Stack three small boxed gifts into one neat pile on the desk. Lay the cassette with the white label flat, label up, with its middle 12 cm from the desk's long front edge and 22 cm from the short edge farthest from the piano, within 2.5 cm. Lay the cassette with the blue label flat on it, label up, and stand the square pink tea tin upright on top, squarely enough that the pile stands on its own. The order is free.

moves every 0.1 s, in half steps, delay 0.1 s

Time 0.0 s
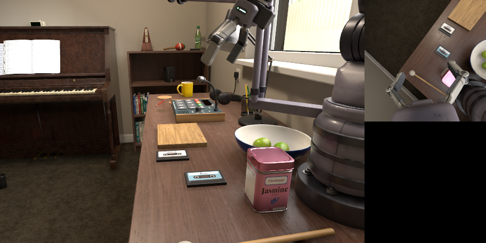C518 R515509357457587526555502584092

hold
R491512515502508498500
R480532537504522499500
R471546552507532497500
R470552560509536497500
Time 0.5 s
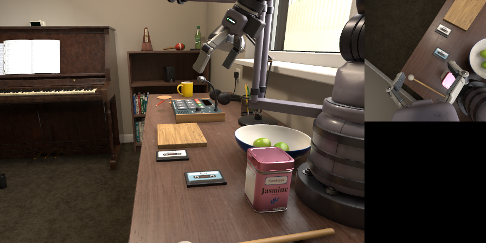C518 R512513362461586532563500578092

R469554562508536499500
R469558562508536499500
R469558564508536499500
R469560564508536501500
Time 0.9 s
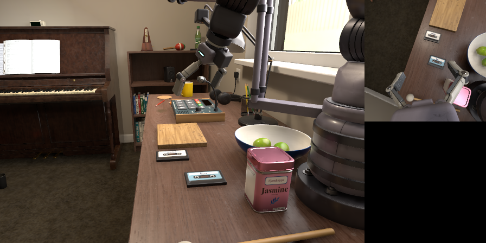C518 R506525375473585546581495558092

R471562564510536502500
R473564566510536502500
R473564566510534504500
R475566567510534504500
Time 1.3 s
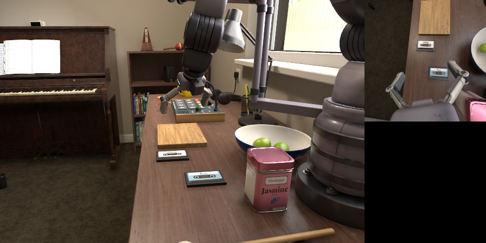C518 R500539389485581557594493534092

R477568565509536506500
R477570567509536506500
R476570569509534506500
R476570569511534506500
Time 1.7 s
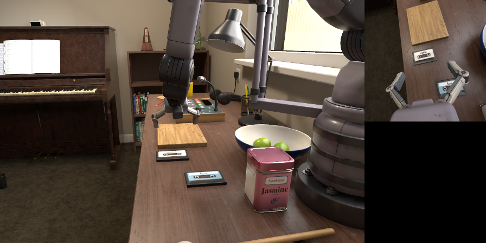C518 R495554404499576564600495508092

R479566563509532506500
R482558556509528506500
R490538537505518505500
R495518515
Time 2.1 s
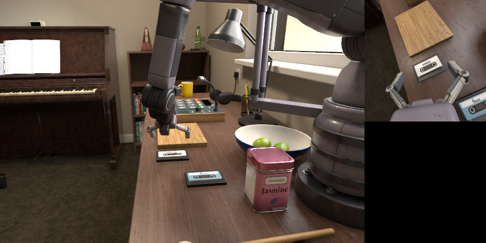C518 R491566415509573568599499488092

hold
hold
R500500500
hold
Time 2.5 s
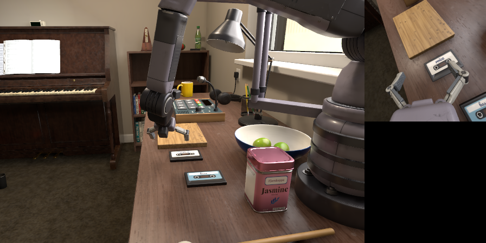C518 R490568417511572568599500485092

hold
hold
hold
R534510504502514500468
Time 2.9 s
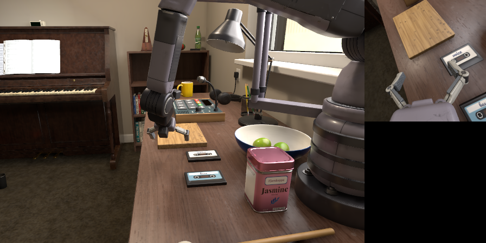C518 R490568417511572568599500485092

R564522507504526499500
R570536506504530499500
R554542505504526499500
R534538504
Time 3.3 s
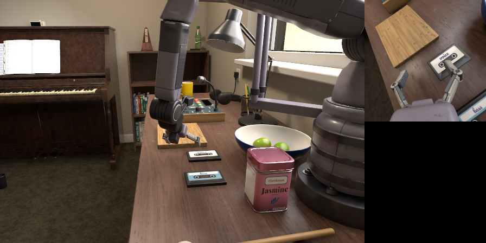C518 R502574418523570567595500468077

R516532501
R506524499500502500500
R500516500
R500510500500500500500
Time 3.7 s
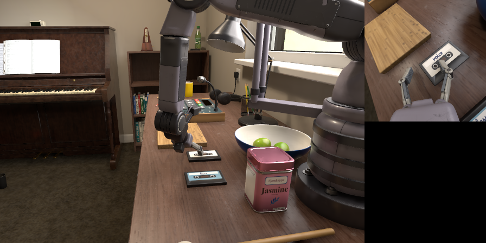C518 R505579419526569567593500464061

hold
hold
R506494499502506502493
R517480497504514501500
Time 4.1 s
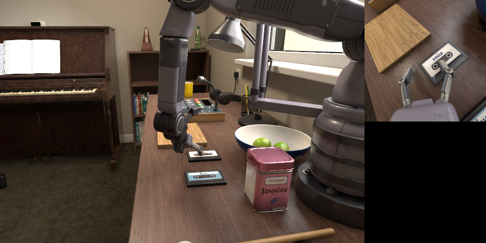C518 R505579419527569567593499464061

R533478495506522499500
R546490494509526497500
R542506493507522497500
R527516494505514497500
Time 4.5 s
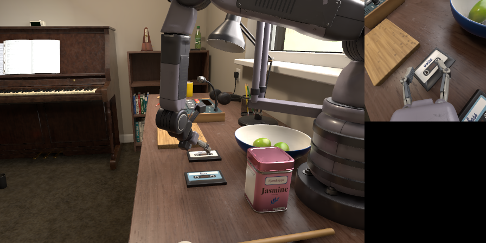C518 R512576418537566566587500451054

R512518498
R504514499500502500500
R502508500
hold
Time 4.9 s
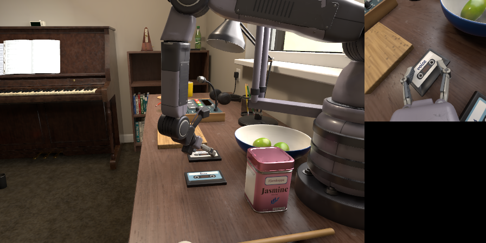C518 R515579417542564565584500446054

hold
R497508493500486502500
R494508489500472502500
R492508485500464502500
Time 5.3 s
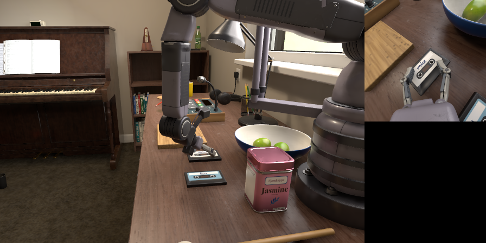C518 R515579416538563567587500451055

R492506487500464502500
R492506487498464502500
R492506487498464502500
R490506484500464502500
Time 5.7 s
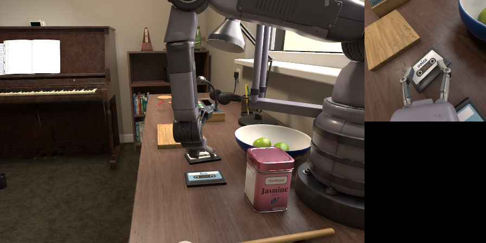C518 R514579414520564574597499475055

R492506487500464502500
R492506487500464502500
R492506487500464502500
R492506487500464502500
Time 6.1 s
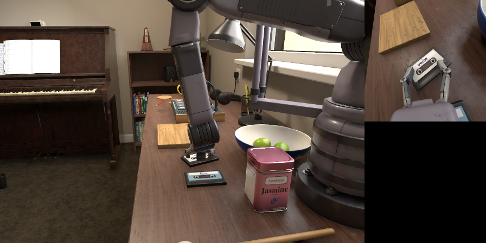C518 R512579411501564577600499500055

R492506487498466502500
R495506491498478502500
hold
hold
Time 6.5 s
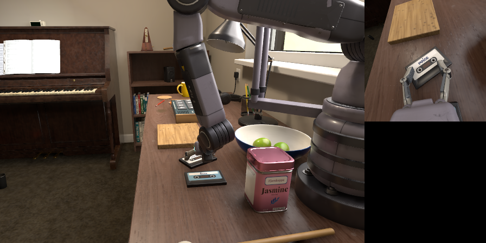C518 R511579409487564576598499518055

hold
R498494500
R498484500498502502532
R496480501498520502500
R492484501496540501500
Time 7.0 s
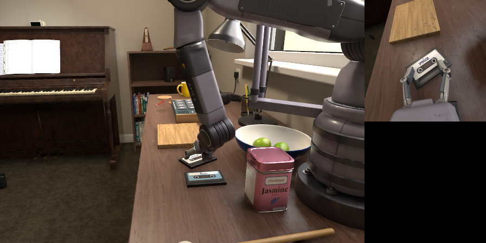C518 R511578408486564575598500519054

R488488498494550501500
R489488496493552503500
R490488496493552503500
R492488497493552503500
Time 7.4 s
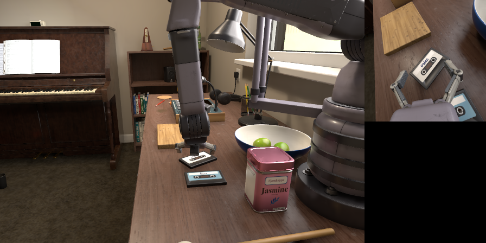C518 R509575409507566575599501490082

R490488496493554503500
R490488496494552501500
R490486496494552501500
R491488494492548501500
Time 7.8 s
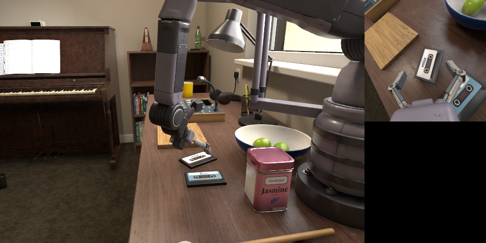C518 R507572408536570562586501449087

R493492495494532501500
R498498498
hold
hold
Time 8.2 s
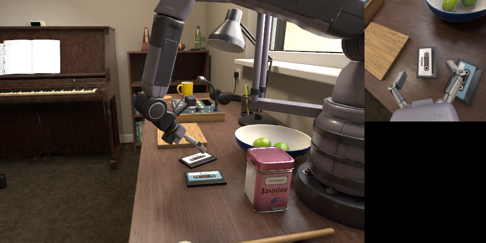C518 R505570407548572550572500431087

hold
hold
R512518512
R522536524
R523542522
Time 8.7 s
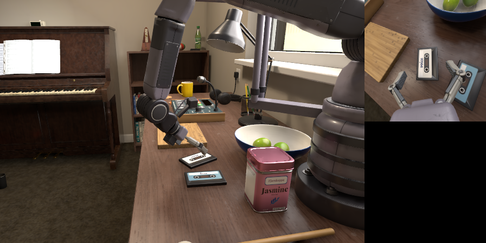C518 R507573409548572550572500431087

R516538515
R511532510
R507524507
hold
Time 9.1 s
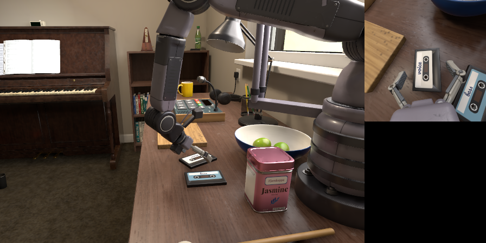C518 R511580412548572550572500431087

R500504500
hold
R500500500502500500462
hold
hold
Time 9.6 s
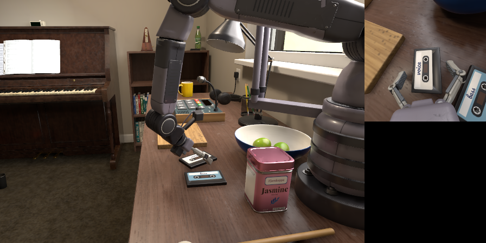C518 R511581412548572550572500431087

hold
hold
hold
hold
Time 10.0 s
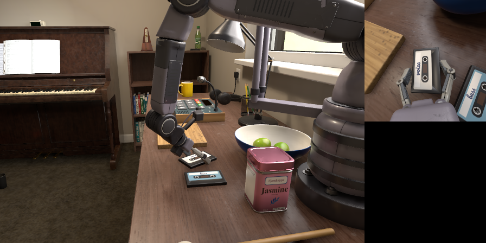C518 R511581412548572550572500431066

hold
R500494500
R500484500
R498472498
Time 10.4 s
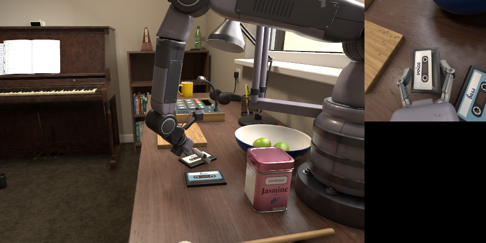C518 R511581412548572550572500431065

R499460492
R500464490
R499480494
hold
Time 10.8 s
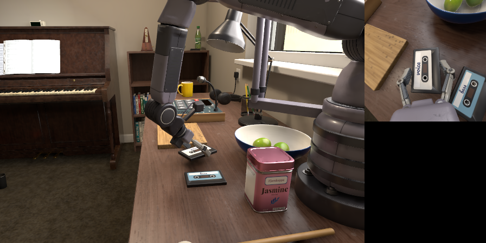C518 R511575411548572551572501431065

hold
hold
R495490467498502500500
R489482431498504500500
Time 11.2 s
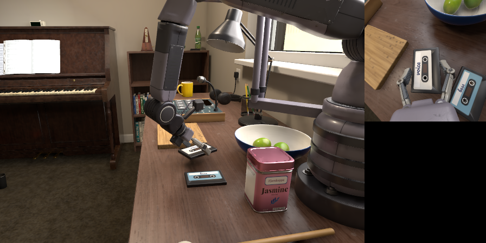C518 R510573410548572550572500430065

R487484409500506500500
R486490400500508500500
R485496394500510500500
R485502394498510500500
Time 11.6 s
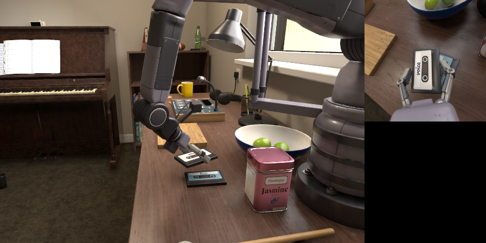C518 R508570390550572548569500427065

R487506396498510500500
R487510396498508500500
R488518405500508500500
R487528419500508500500
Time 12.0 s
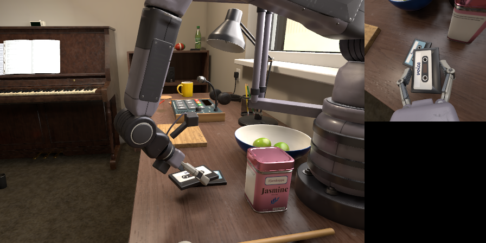C518 R505571371553572545564500423065

R490536450500506500500
R491538480
R494534497
R498524502
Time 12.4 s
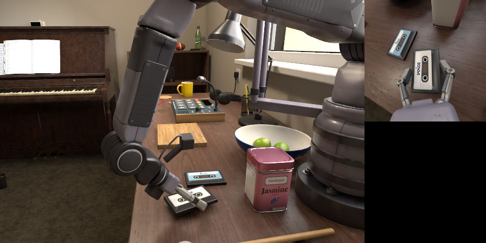C518 R503579359555572543561500421065

R500514502
hold
hold
R500502500500500500515
hold
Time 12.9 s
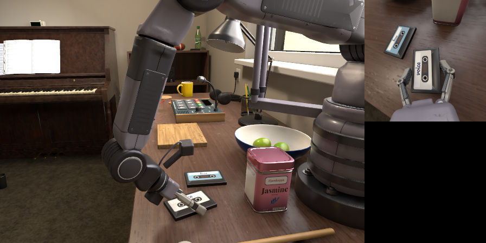C518 R503581359555572543561501421065

hold
hold
hold
hold
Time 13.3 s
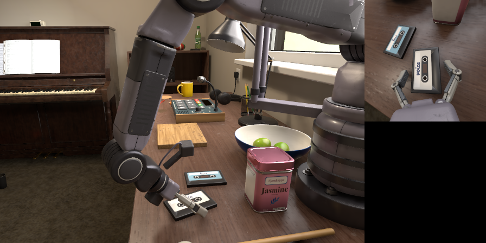C518 R503582359555572543561501421080

R498492500
R494480497
R491466494
R489456490
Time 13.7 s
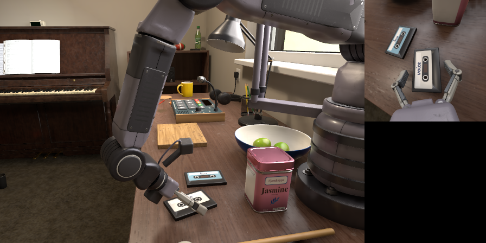C518 R502580359555572543561501421080

R491460492
hold
R500496500
hold
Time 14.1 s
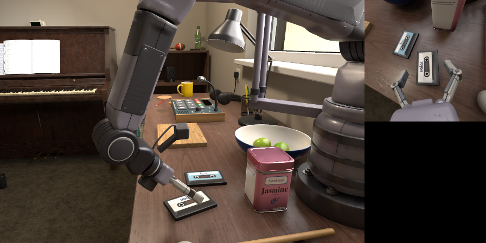C518 R500573358555572543561501421080

R500500500
R504494513497506504507
R514486535492514509500
R521484554491520515500
R524492561491524517500
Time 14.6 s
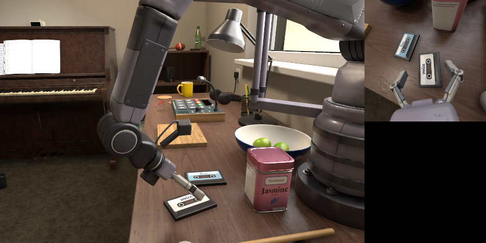C518 R502571361555574539557501418086

R526498563491524517500
R526500565491524519500
R524500563491524519500
R525500557491522517500
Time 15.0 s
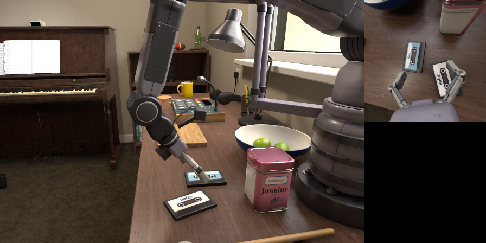C518 R507570374550583524542501409087

R519500542494516511500
R509500522
R501500504500502502500
hold
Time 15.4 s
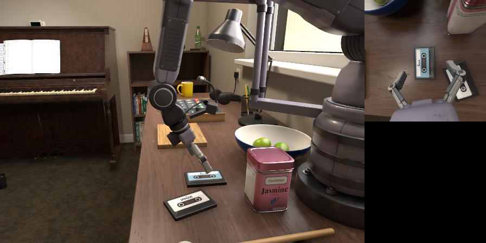C518 R511570383545588514531500405087

hold
R511518510500512500493
R519536517500524500500
R520542514500524498500
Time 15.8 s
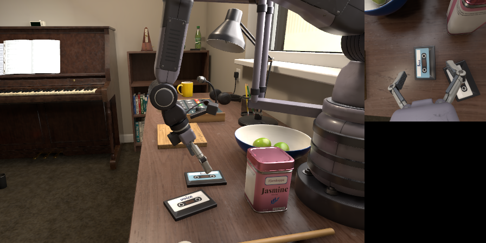C518 R512572384545588513527500404087

R513538506500516500500
R510532504
R506524503
R502514500
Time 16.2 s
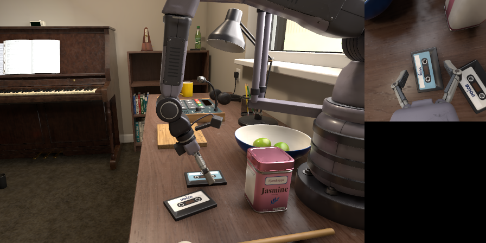C518 R515580386546588507515500401080

hold
R500500500
R500500500500500500469
hold
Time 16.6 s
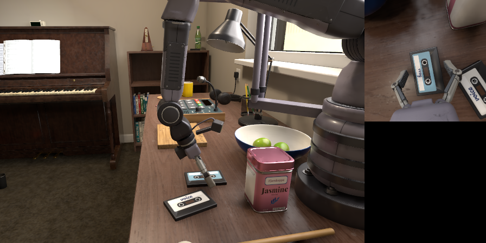C518 R515582386546588507515500401080

hold
hold
hold
hold
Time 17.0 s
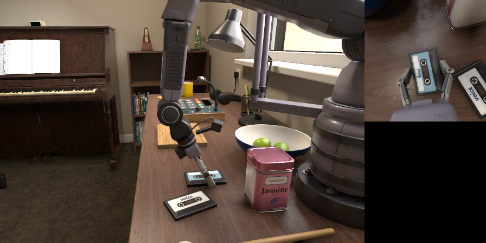C518 R515581386546588507515500401063

R500498500
R500490500
R500478500
R499464494
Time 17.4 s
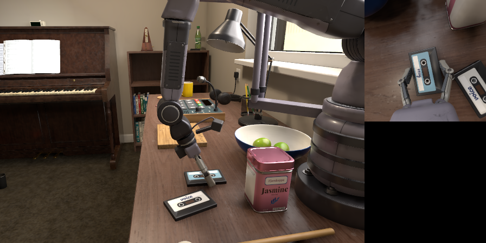C518 R515581386546588507515500401062

R498458489
R497472493
R498490498
hold
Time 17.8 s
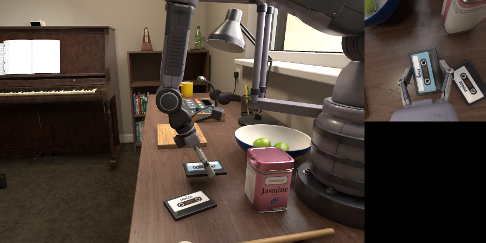C518 R515574385546588507515500401062

hold
R488492474500490500500
R477484445500480500500
R470486426500474500500
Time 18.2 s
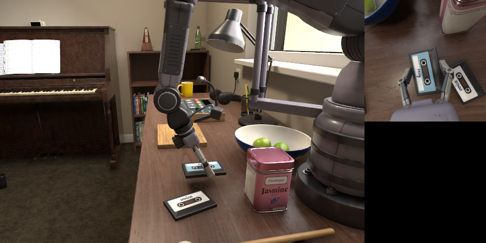C518 R514573382546588508518500402062

R469496422500472500500
R472512428500472500500
R475524441500474500500
R483528459500478500500
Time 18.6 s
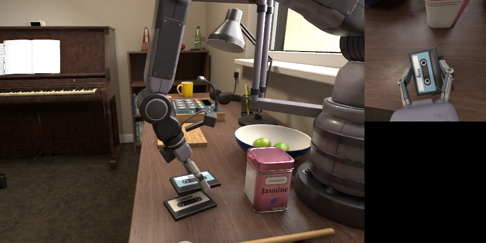C518 R507573366543588519539500408062

R490528476500486500500
R496524489
R498520498498498502500
hold
